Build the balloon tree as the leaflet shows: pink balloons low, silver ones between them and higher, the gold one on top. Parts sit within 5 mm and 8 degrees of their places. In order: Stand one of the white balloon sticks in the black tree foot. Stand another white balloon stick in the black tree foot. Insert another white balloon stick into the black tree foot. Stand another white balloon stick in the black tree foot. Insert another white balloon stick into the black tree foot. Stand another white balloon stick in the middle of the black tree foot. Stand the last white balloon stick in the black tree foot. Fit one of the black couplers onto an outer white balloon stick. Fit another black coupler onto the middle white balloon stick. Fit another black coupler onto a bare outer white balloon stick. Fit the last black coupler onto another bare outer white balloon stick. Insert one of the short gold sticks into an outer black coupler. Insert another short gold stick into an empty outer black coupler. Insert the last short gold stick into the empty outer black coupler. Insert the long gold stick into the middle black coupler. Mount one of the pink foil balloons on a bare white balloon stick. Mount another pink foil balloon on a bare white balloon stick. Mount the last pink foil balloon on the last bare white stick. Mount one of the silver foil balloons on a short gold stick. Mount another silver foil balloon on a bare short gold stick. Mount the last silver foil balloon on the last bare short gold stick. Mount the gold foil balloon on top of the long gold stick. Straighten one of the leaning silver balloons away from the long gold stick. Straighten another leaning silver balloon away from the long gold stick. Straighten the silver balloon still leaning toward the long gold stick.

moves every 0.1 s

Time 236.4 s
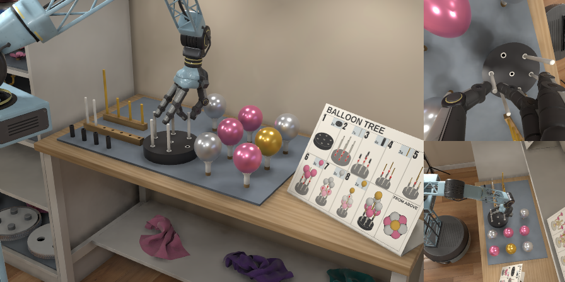C526 R478694707490599494413489452009t500482676i530600675m500514678r470605672e457550627

Rt500488500i500512492m500512499r500510493
Rt500487500i500516489m500512500r500511492
Rt500492500i500510493r500509493
Ri500511492r500509493
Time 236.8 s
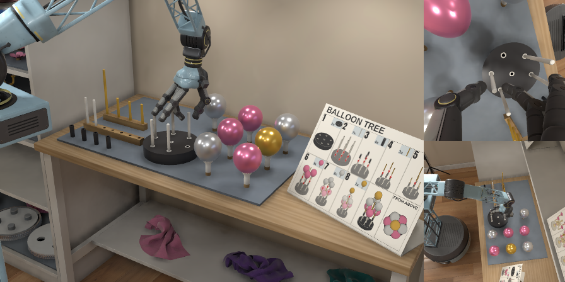C526 R478694707490599494413489452033t500470676i530616664m500527678r470616664e457550627

Ri500508493r500508493
hold
R500499500i500504496
R500492500i500502498r500504497
